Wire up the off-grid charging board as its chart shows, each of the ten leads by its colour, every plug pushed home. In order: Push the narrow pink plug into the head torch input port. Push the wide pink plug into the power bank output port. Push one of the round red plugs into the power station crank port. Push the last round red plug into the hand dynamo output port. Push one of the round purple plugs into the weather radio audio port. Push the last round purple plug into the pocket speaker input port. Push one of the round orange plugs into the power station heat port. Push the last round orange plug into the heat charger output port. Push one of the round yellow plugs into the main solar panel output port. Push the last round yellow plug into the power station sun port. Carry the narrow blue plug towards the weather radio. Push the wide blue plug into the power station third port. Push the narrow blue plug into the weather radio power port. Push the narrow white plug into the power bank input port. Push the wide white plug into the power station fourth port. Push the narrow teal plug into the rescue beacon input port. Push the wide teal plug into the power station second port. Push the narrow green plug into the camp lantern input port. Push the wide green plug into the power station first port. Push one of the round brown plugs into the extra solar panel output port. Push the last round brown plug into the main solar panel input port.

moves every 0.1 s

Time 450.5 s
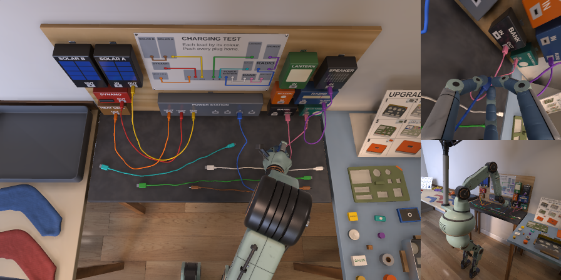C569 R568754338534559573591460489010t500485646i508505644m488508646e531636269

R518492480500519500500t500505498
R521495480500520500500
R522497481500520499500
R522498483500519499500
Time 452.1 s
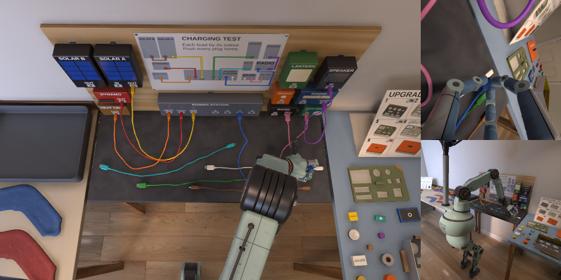C569 R598766325579559516545460421012t500485646i509505644m486507646e531651279

R506505502500507500500m502497499
R504505501500506500500
R503503501
R502502501500501500500
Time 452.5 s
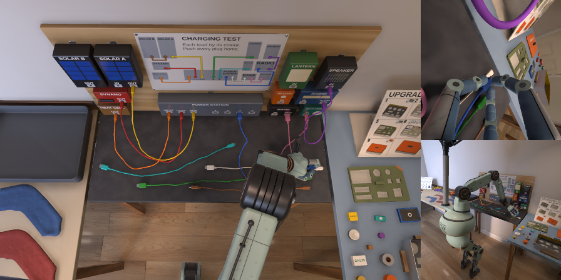C569 R600768325580559510540460418012t500485646i510505644m485507646e531655281

R501501500500501500500
Rm504498498
hold
hold
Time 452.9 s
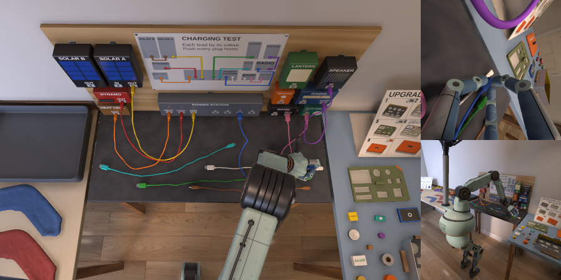C569 R600768325580559509539460417012t500485646i510505644m487508646e531655281

hold
R508501500500498500500
R516502500500497500500
R517503500500497500500
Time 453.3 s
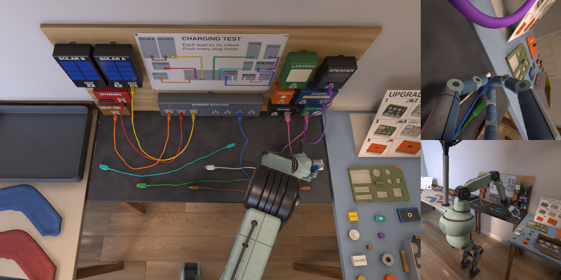C569 R604769325580559511541459418012t500485646i510505644m487508646e533656280

R514504501501497500500
R510505501
R505506501
R502505500
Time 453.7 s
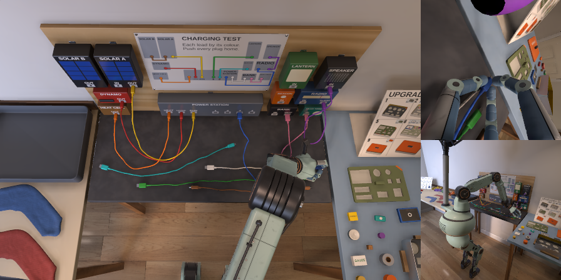C569 R608771325580559514543460419012t500485646i510505644m487508646e536658280

Rt500501500m502497499
R500500500m501499500
Rt500499500i501501500m499501500
Rt500498500i503501500m497501500
